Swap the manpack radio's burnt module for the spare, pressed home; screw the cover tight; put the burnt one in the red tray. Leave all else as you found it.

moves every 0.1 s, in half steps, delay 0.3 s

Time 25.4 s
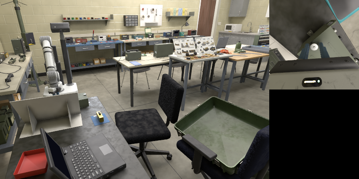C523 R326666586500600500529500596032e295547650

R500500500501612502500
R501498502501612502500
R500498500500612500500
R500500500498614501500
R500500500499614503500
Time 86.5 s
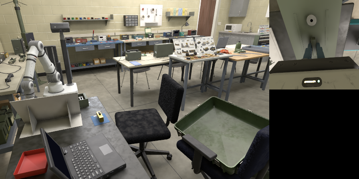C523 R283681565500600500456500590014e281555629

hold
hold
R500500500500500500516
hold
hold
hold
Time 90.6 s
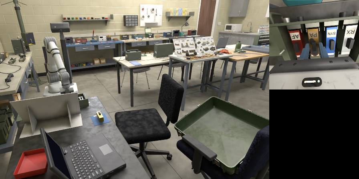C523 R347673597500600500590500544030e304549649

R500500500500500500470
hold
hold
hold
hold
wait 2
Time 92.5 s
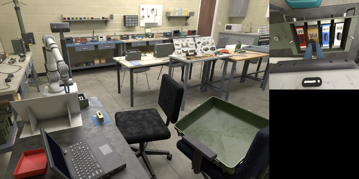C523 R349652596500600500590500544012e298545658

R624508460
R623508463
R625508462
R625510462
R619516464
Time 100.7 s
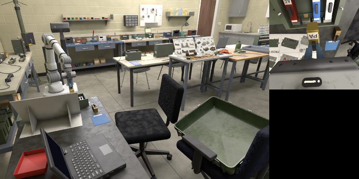C523 R360636588517593466589500545012e291543669

R489560506
R496552501500502500500
R498530501
R501510502
hold
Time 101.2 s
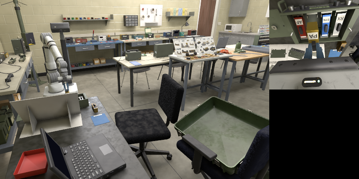C523 R347649596517593467589500545012e286542673

hold
R500512500
R501526502
R501532502500498500500
R501528502
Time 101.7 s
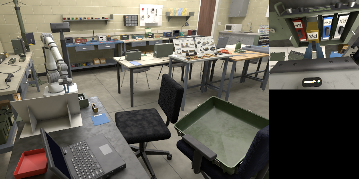C523 R347653596516593466590500544012e288542671

R498526501
R500526500
R500530500
R500534500
R500534500
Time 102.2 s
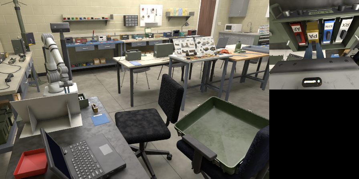C523 R348661597517593467589500545012e292543667

R498532501
R500528500
R500526500
R500522500
R500520500
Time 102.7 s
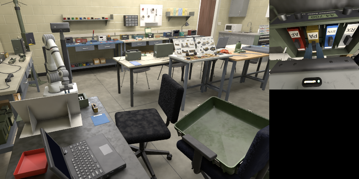C523 R348669597517593466589500545012e296544662

R500516500
hold
hold
R501504502
R501496502
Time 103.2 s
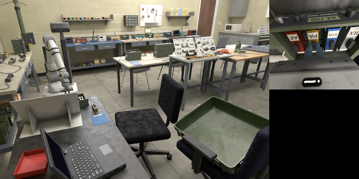C523 R348672596517593466589500545012e298545659

hold
hold
hold
R501496502500500500525
hold
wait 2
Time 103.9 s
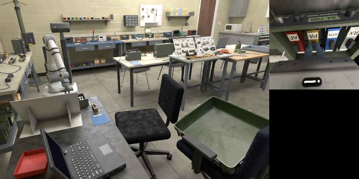C523 R348672596517593466589500545012e298545660

hold
hold
hold
hold
hold
hold
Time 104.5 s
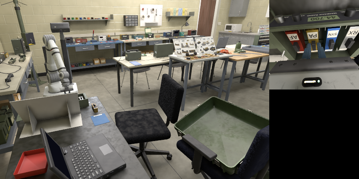C523 R348671597517593466590500545024e298545660

R497488499
R497466499
R492440496502490506500
R483422495505474513500
R460432483509462518500
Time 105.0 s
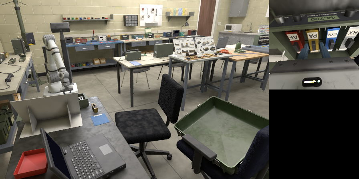C523 R348671597517593466589500545037e297545661

R427464465510456520500
R405492450509456518500
R395504447511456517500
R393506448511458517500
R393506448510458515500
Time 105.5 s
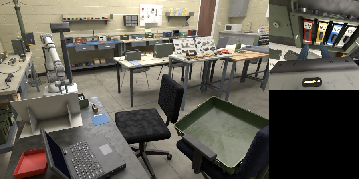C523 R339656593513596474576507565037e289543668

R393506448509458514500
R393506446511456513500
R393506446511456513500
R393506448511458513500
R404506454510462511500
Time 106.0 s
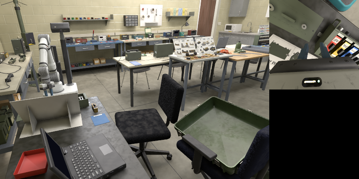C523 R311657579508599487545508589037e286544659

R424506462509468507500
R450504474507480506500
hold
R495500498
hold
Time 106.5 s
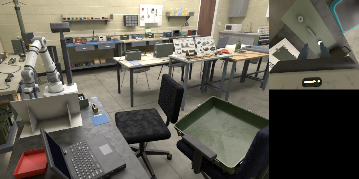C523 R286658567502600499510501599037e282548645

hold
R499526498500478500500
R499554498500454500500
R501582497500436500500
R504590499499430498500
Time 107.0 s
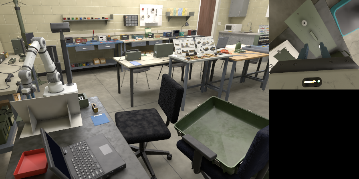C523 R283658565500600500507500600037e281548643

R502586499499448498500
R499570498500476500500
R498552501500492500500
R501538502
R500520500
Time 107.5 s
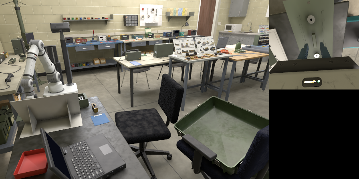C523 R284678565500600500459500591037e282554631

R500506500
hold
hold
R500500500498500501464
hold
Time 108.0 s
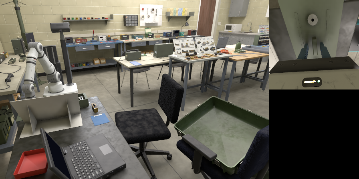C523 R284686565500600501456500590037e282557626

hold
hold
hold
hold
hold
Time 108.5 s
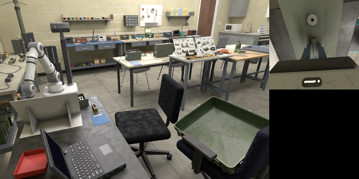C523 R284686565500600500456500590017e282557626

hold
R500478500
R500452500
R500420500
R503400501
R517392506
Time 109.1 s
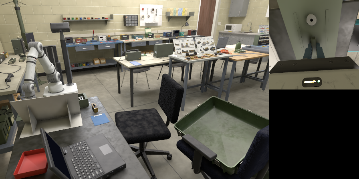C523 R284684565500600500456500590014e282556627

R536398517
R565432531
R589466546
R605486553502500499500
R607488554
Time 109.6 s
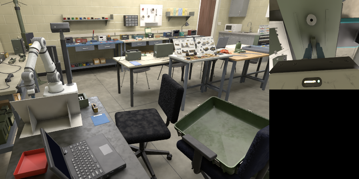C523 R289659567500600499456500590014e283549643

R606490555
R606490555
R605490553500500500500
R607490552
R607490552
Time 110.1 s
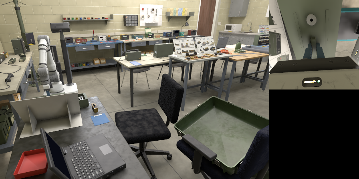C523 R316656581500600500456500590014e289545653

R605490553
R597494549
R586502541
R557518526
R528528513
